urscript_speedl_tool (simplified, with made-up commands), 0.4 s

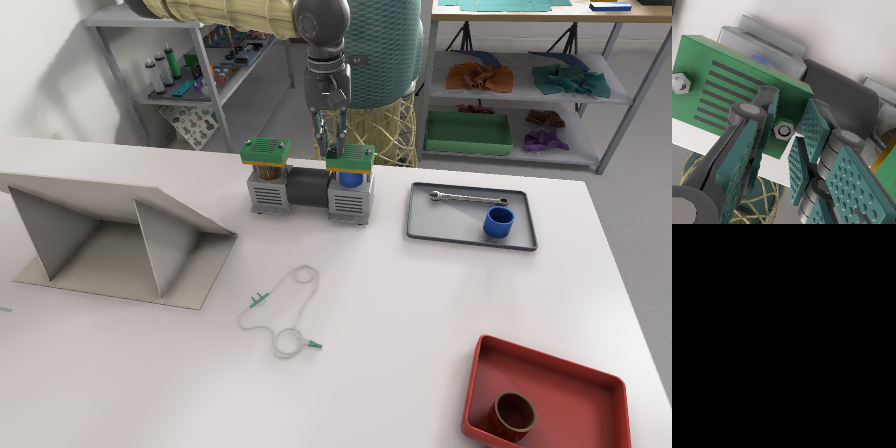R -31 427 657, 0 100 -1, -100 0 6, 20. Base. Camera 603, -4 71 71, 100 5 0

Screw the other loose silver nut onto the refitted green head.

speedl(in_tool([0.001, 0.001, 0.001, 0.00, 0.00, 0.03]), a=5)
rq_move(254)
set_base([0.000, 0.000, 0.000])
